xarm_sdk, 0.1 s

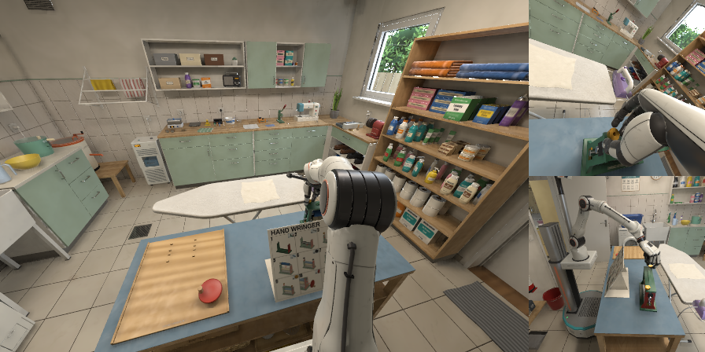R 703 -255 203, 0 0 -100, 82 -58 0, 27, tips 30 43 176, 29 96 177, 1 86 177, -14 59 88, -31 58 79. Base. Camera 30 137 816, 83 -18 -53, -21 -98 0
arm.set_servo_cartesian([703.0, -254.6, 202.7, -180.0, 0.0, 54.9])
arm.set_gripper_position(168)
arm.move_thumb(30.0, 42.8, 176.3)
arm.move_index(29.2, 95.5, 177.4)
arm.move_middle(0.9, 86.5, 176.9)
arm.move_ring(-14.3, 59.0, 88.1)
arm.move_little(-31.1, 58.1, 79.3)
base.move(0.0, 0.0, 0.0)

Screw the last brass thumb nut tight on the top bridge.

arm.set_servo_cartesian([703.2, -254.8, 202.7, -180.0, 0.0, 54.9])
arm.set_gripper_position(180)
arm.move_thumb(12.0, 42.3, 176.3)
arm.move_index(43.0, 86.8, 177.4)
arm.move_middle(14.7, 96.2, 176.9)
arm.move_ring(-14.4, 58.9, 87.5)
arm.move_little(-30.7, 58.2, 79.3)
base.move(0.1, 0.1, 0.0)
